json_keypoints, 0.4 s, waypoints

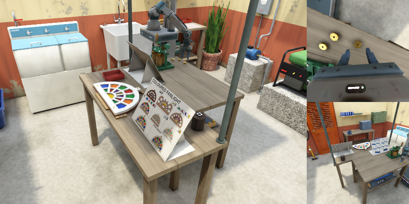R 41 585 67, 1 0 -100, -44 90 -1, 50. Base. Camera 1394 2258 870, -44 -73 -53, -86 50 3
{"arm": {"points": [40.1, 585.1, 187.2, 56.5, 553.6, 67.4, 25.6, 616.1, 67.0]}, "base": [0.0, 0.0, 0.000]}

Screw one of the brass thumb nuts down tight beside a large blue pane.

{"arm": {"points": [36.2, 581.4, 135.9, 52.7, 550.2, 16.1, 21.8, 612.8, 15.8]}}
